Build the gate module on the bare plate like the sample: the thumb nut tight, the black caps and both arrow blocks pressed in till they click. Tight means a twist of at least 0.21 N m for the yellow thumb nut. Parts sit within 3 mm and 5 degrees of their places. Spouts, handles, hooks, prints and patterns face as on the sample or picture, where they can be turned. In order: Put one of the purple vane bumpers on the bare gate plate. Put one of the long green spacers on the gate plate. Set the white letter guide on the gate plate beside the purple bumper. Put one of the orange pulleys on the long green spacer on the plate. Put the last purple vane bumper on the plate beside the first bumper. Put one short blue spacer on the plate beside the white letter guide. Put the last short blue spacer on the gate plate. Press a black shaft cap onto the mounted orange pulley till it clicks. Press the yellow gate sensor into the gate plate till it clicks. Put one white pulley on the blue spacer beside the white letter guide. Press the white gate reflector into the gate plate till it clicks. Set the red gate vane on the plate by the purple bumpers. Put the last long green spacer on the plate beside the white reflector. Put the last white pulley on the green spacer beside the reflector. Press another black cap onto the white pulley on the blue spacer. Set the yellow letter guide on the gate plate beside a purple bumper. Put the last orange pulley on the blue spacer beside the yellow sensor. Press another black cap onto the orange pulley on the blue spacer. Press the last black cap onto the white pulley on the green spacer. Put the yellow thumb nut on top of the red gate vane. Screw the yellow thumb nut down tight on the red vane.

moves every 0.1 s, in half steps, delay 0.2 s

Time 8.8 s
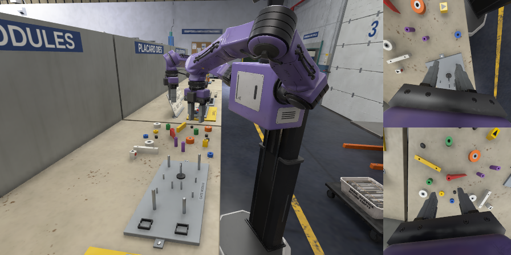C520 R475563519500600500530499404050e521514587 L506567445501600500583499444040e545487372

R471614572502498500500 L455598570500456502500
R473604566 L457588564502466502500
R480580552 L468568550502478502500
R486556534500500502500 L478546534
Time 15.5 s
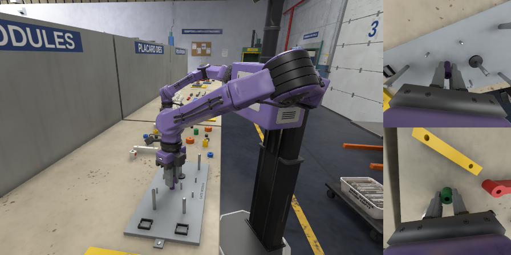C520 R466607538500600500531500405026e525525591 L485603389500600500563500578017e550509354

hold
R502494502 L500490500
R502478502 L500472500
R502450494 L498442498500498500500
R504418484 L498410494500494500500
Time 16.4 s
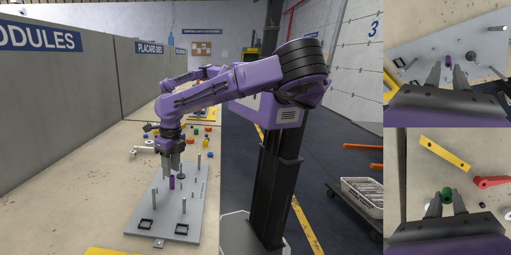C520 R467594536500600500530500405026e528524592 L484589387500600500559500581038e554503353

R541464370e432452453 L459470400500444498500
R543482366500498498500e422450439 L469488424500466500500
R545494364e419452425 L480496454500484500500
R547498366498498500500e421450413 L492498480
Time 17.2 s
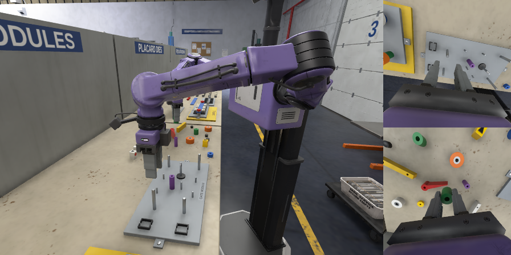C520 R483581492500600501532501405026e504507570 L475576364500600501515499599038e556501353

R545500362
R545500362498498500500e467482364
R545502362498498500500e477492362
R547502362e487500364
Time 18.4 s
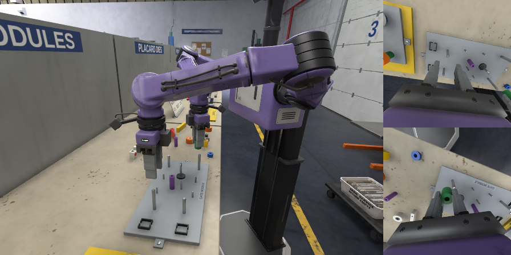C520 R509582421500600501535501406026e496502500 L476576364500600500516500599038e556501353

hold
hold
hold
R500504498
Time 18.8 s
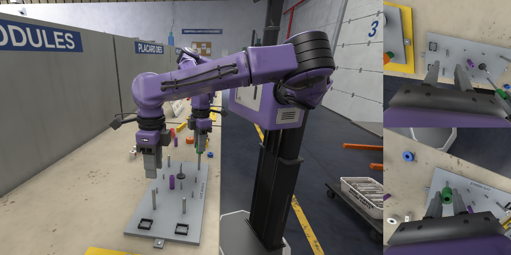C520 R509585418500600500535500406026e497504497 L475576364500600500516500599038e556501353

R500508500
R500516500
R500522500
R500534500
R500544500e494526496
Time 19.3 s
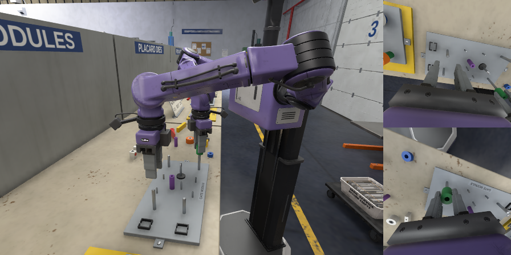C520 R509586418500600500535500406026e497504497 L475576364500600500516500599038e556501353

R500552500
R500554500
R500554500
R500550500
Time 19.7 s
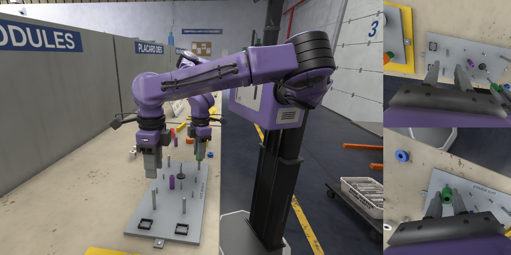C520 R509594418500600501535501406026e496509495 L475576364500600500516500599038e556501353

R502538500e496526498
R500524500e496522500
R500512500498500500500e498510500
R500504500e500500500
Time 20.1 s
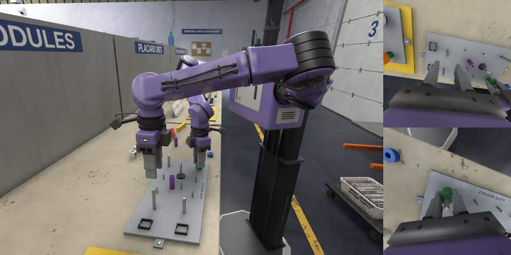C520 R509603418500600501535501406026e496513493 L476576364500600500516500599038e556501353

hold
hold
hold
R500502500500500500514
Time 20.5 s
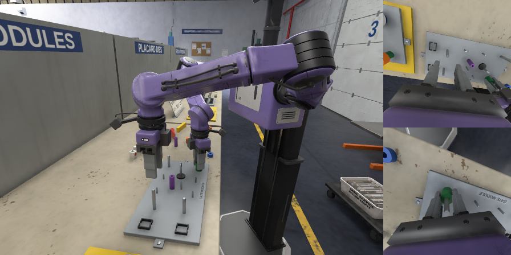C520 R509604418500600500535500406026e496514493 L476576364500600500516500599038e556501353

hold
hold
hold
R502488502 L498502510
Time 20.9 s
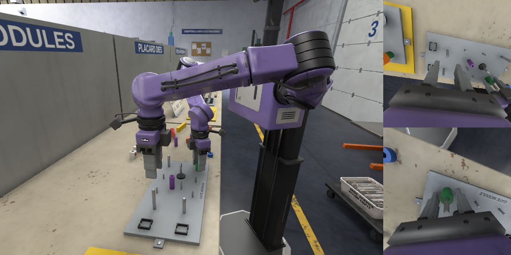C520 R509605418500600500535500406040e496515493 L475576364500600500516500599038e556501353

R500470502 L494504526500500502500
R500440500e502468510 L486510554500500504500
R500406500e504452518 L477516584500500506500
R496388522500498500527e500440540 L471522612502500508500
R484390560e491436574 L467524630502500512500
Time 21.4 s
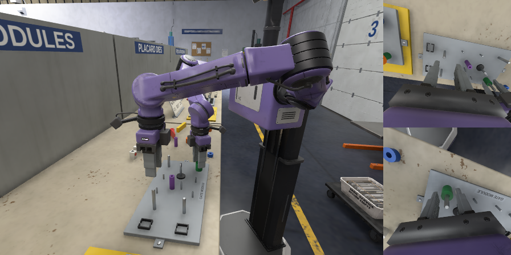C520 R509600418500600500535500406040e496512494 L474577368499600500515500599038e555501354

R475412600502494498500e485444606 L463524640504500514500
R467442628502492498500e483462630 L461524644504500516500
R465468644502490500500e487480644 L463526644504500514500
R463486650502490500500e497494652 L463526642502500516500
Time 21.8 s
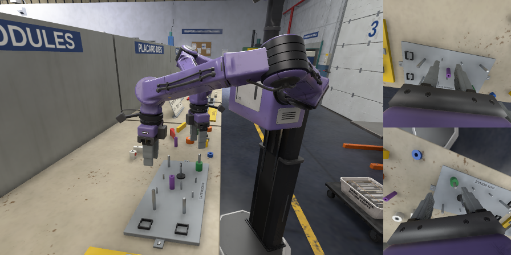C520 R507580427500600499537500407067e495500507 L468581390493600501515500599038e546502360

R463494650502490500500e507508652 L461526640502500516500
R465500650502490498500e521516652 L463526640504502516500
R465502650502490498500e535522654 L461524640504502516500
R463502650502490500500e549532650 L461526642504500516500
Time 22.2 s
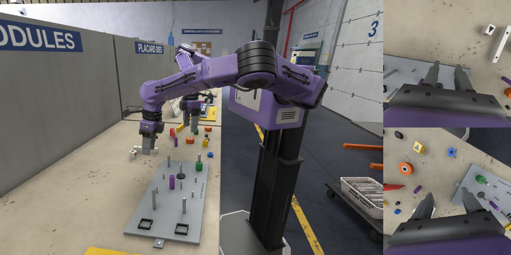C520 R499576453499600499543500410067e493498534 L460586416484599502515500599038e536505372

R463502650502490500500e563542645 L463526638504500514500
R463502652502490500500e577550637 L465524630504500512500
R467502646502490498500e585554621 L471518608502500510500
R469502638502490498500e589558605 L479512580
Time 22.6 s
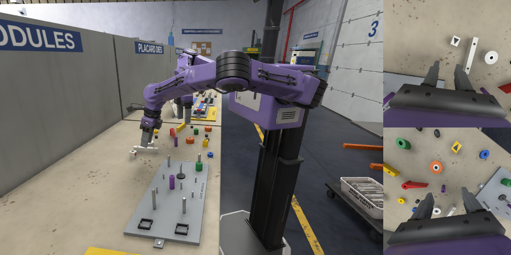C520 R492575480500600499549499413067e500504563 L452591442475597504516500599038e527510389

R473502618 L488508546
R479502588504496500500
R488502554 L496502502
L498500498
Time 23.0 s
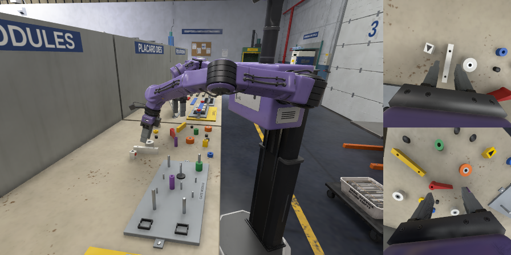C520 R485576506500600498554498416067e516514584 L448594459471596504516500599038e523515403

hold
hold
hold
L502518500
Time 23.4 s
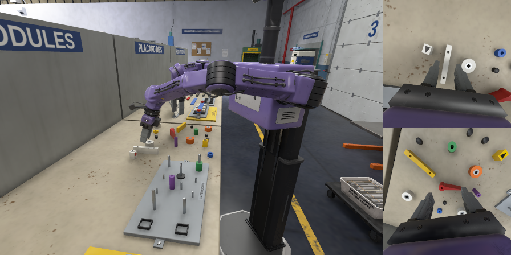C520 R483576512500600500554500416067e521517588 L447594459471596505516500599038e523516404

L502536498
R500500500 L502558498
L500564498
L500556498
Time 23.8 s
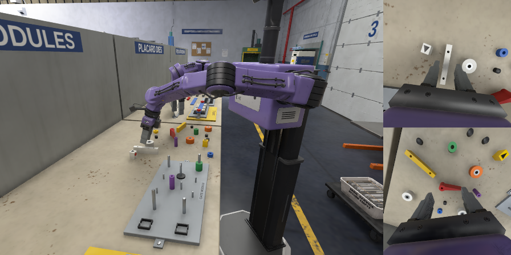C520 R483576513500600500554500416067e521517587 L448597459471596505516500599038e523517404

L500536498
L502516500
hold
hold
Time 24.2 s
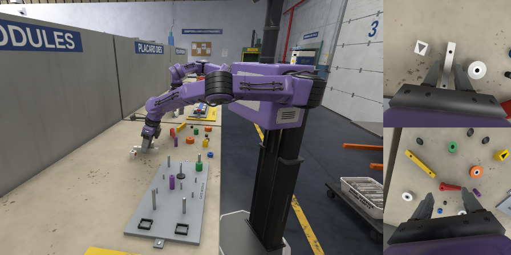C520 R483576513500600500554500416067e521517587 L447607459471596505516500599038e522523405

L500500500500500500462
hold
hold
hold
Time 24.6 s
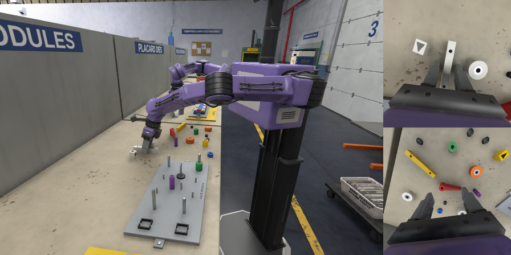C520 R483576513500600500554500416067e521517587 L448608459471596505516500599033e522524405

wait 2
R510510486 L500484500
R522522470 L500464498
R540544446 L504434488500496500500
R555560426 L510416470500488500500
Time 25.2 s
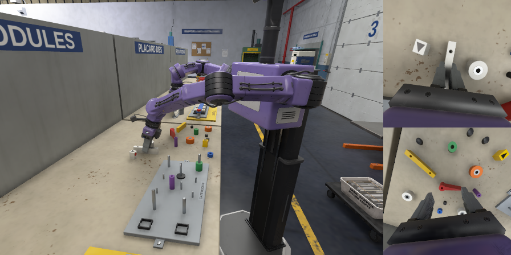C520 R483576512500600500554500416067e520517587 L448607459471596505516500599015e522524405

R565570415e432488443 L518420442500466500500
R565570413e427494431 L529442416500444500500
R555556428 L535468400500430500500
R538540448 L535484394500424498500e522454448
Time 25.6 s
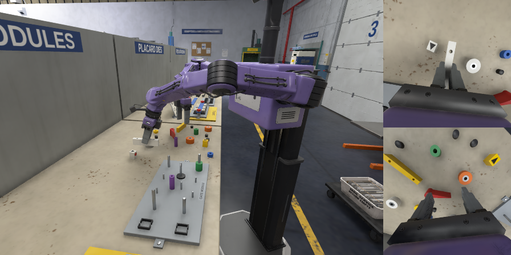C520 R493586500500600501554501416067e511514580 L449594454470595502507500600015e524514399

R520520474 L537494392500424498500e522462452
R508508490 L539498392500422498500
L541500392500424500500
L541500392498422500500
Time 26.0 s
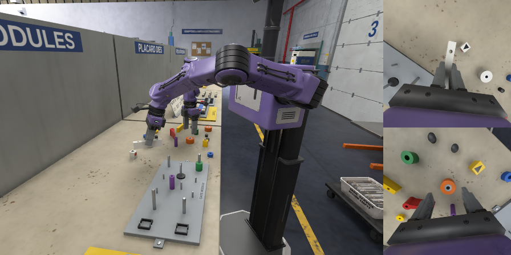C520 R501595490500600501554501416067e502514570 L456589436472596489462499593015e528505389

L541502392498424498500
L541502394500424498500
L541506394500424498500
L541510396500426500500
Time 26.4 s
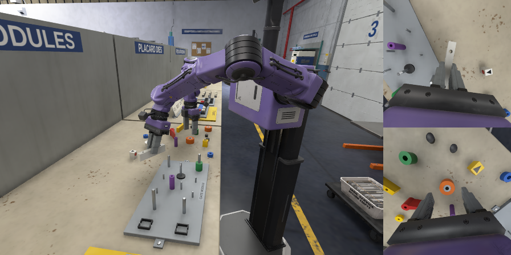C520 R501595490500600500554500416067e502514569 L464589416480595478423499564015e533501380

L537522406498442500500
L529532422498462500500
L518538452498482498500
L508534480
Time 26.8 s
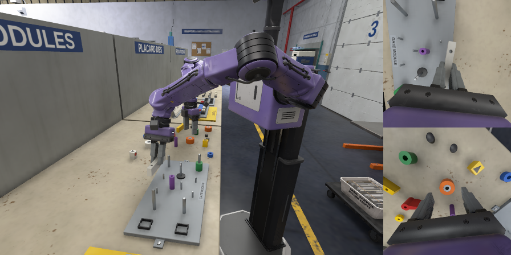C520 R501595490500600500554500416067e502514570 L472591398492596472403499524015e538500371

L502522496500498500500
hold
hold
hold
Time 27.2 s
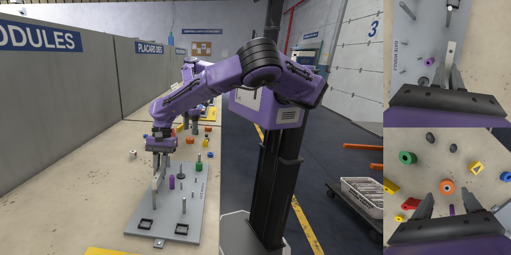C520 R501595490500600500554500416067e502514570 L474598392496595471401500516015e539504369

R502518500 L502504500
R500538500 L502508502
R500558500 L502516502
R500564500e486532488 L500520502
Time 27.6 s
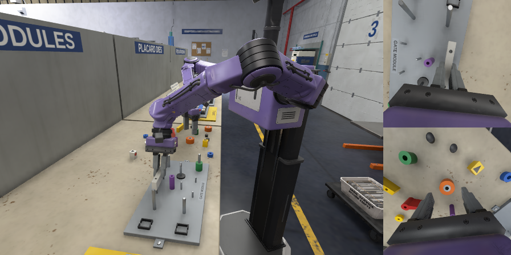C520 R501596490500600500554500416067e502514569 L474598392495596471401500516015e539504368

R502554500 L500524500
R502536500498500500460 L500524500
R502518500498500500460 L500522500
R500506500500500500460 L500516500
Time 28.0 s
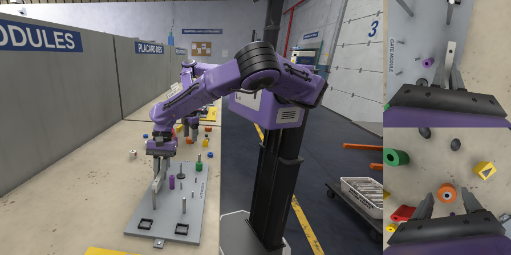C520 R501607490500600501554500416067e499519567 L474601392495596471401500516015e538505369

R500504502500500500490 L500510500
R500504502500500500490
R500504502500500500490
hold
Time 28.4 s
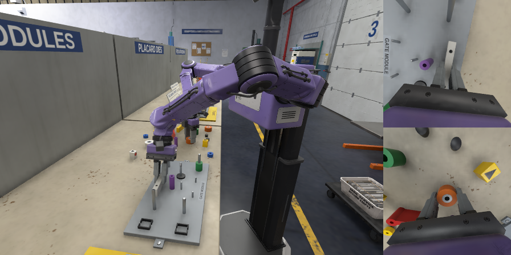C520 R501608490500600500554500416044e499520567 L474605392495596471401500516015e537507369

hold
hold
hold
L500502500500500500514
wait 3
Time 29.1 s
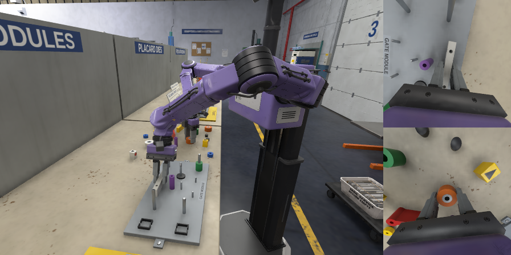C520 R501608490500600500554500416044e499520567 L475605392495596471401500516029e537507369

R500496502 L500490500
R500480502 L500472500
R500452496 L500446498502506500500
R502420486 L500422496504514498500
R504402462e496450482 L500410488508532498511
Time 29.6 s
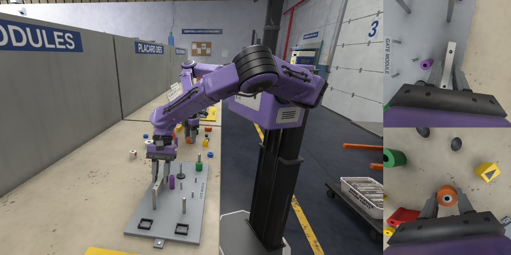C520 R501607490500600500554500416044e500519567 L474603392495596471401500516029e537507369

R507400434e478446448 L500416480512552494500e550458464
R509416404502498500500e463444412 L498428466516568492500
R511438382500496500500e457448384 L496440452518574488500
R511462368e459462368 L498454440516574486500
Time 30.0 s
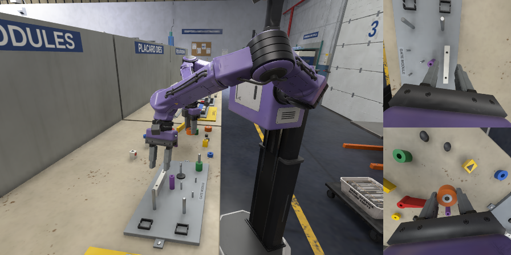C520 R502592484500600500554500416044e499511564 L475588390491597477406500534040e544499364

R513478364498496500500e467478362 L501464434514576486500
R513490362e475492362 L503474428512576484500
R513498362498496500500e487500362 L505482426510576482500
R513502362e497508364 L503488428508564484500
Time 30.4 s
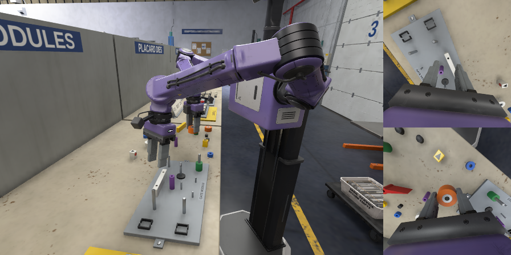C520 R504583464500600501556501417044e492503540 L474579382491599490427500569040e554497356

R513504362e507516368 L503494438504542490500
R511506372498498500500e515520382 L500498456502520496500
R511508390e519524398 L502500478
R507512420
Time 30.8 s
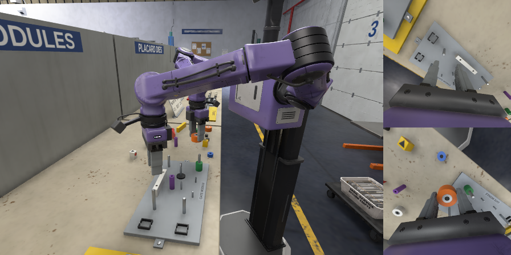C520 R507582436500600501558501418044e492503514 L475576367499600500466500594040e556499353

R502518454
R498518480498500502500
hold
hold
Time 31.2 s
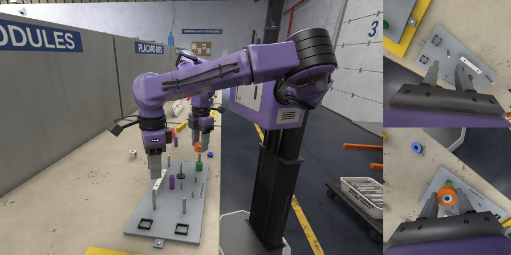C520 R510584419501600501558500419044e495507499 L476576364500600500469499595040e556500353

hold
R500500500
hold
R500502500
R500506502
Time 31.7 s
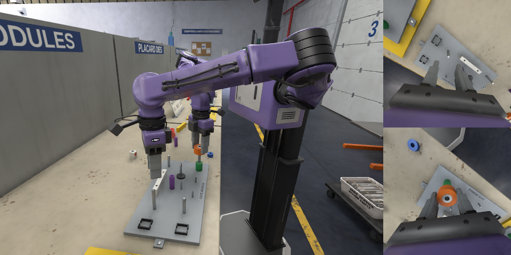C520 R510586418500600500558500419044e495508498 L476576364500600500469500595040e556500353

R500514502
R500518500
R500530500
R500548500e496528494
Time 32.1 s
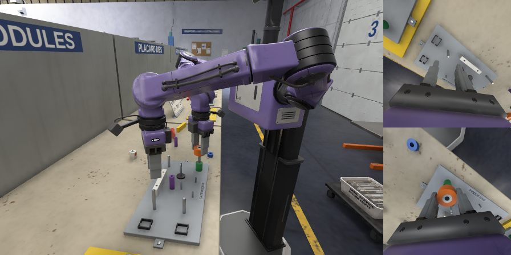C520 R510587418500600500558500419044e495508498 L476576364500600500469500595040e556500353

R500552500e494534498
R500540500
R498520500
hold
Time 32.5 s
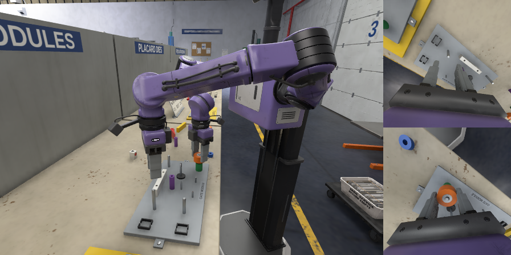C520 R509596418500600500558500419044e495513496 L476576364500600500469500595040e556500353

hold
hold
hold
R500504502500500500515
hold
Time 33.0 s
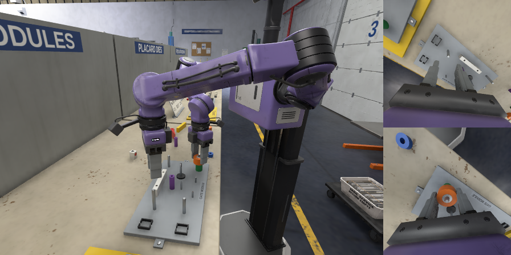C520 R509597418500600500558500419044e495514496 L476576364500600500469500595040e556500353

hold
hold
R500490500
R500472500
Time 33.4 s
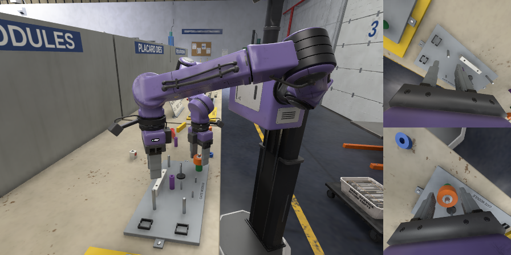C520 R509597418500600500558500419059e495515496 L476576364500600500469500595040e556500353

R498446504
R492418514e500454528
R476410538500496500491e492454554 L500500508
R455420572500492500500e483462586 L502502524
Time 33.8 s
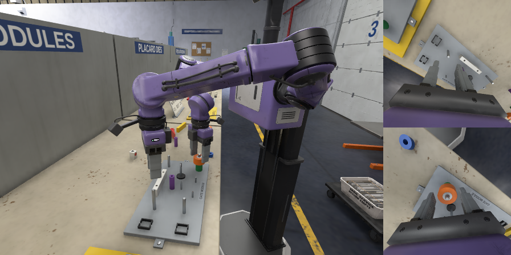C520 R509593418500600500558500419059e495512497 L476576364500600500469500595040e556500353

R435444599500488500500e479476610 L504506550
R425466615500486500500e481492622 L505512578
R421482621500484500500e487504624 L507514602
R421492621502482500500e495512622 L511518618
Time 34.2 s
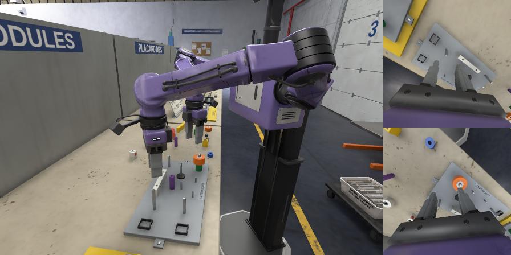C520 R502578429500600499562500421050e492504511 L476576368500600500469500595040e556499353

R421498621502482500500e503520618 L513520628
R421500621502482500500e511524614 L513522632
R421500623502482500500e519524610 L511520632
R421502623502482500500e525526602 L511520632
